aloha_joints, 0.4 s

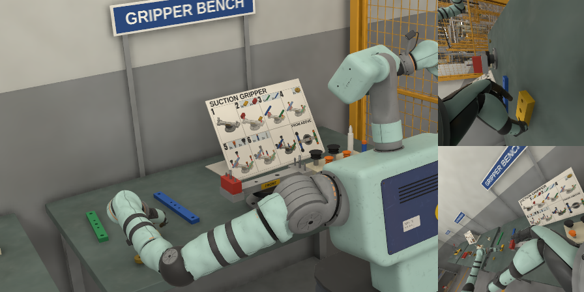R joints 32 80 29 123 -74 76 -109, 358 -206 412, -19 97 -12, 93 14 -34, 81, tips 13 -10 103, 18 89 104, 3 89 105. L joints 34 59 -6 77 124 -79 -90, 589 392 31, 66 -5 -75, 7 100 -1, 31, tips 12 -9 104, 12 -70 105, 5 -36 62. Torso joints 204. Base. Camera -845 922 845, 82 -44 -36, -50 -87 -7
[0.589, 1.027, -0.102, 1.338, 2.160, -1.386, -1.565, 0.39, 0.012, -0.009, 0.104, 0.012, -0.070, 0.105, 0.005, -0.036, 0.062, 0.559, 1.395, 0.507, 2.149, -1.286, 1.319, -1.902, 1.00, 0.013, -0.010, 0.103, 0.018, 0.089, 0.104, 0.003, 0.089, 0.105, 0.204, 0.000, 0.000, 0.000]

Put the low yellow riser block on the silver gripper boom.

[0.616, 0.981, -0.119, 1.271, 2.132, -1.379, -1.615, 0.39, 0.012, -0.009, 0.104, 0.012, -0.070, 0.105, 0.005, -0.036, 0.062, 0.558, 1.395, 0.510, 2.150, -1.286, 1.320, -1.901, 1.00, 0.013, -0.010, 0.103, 0.018, 0.089, 0.104, 0.003, 0.089, 0.105, 0.204, 0.000, 0.000, 0.000]
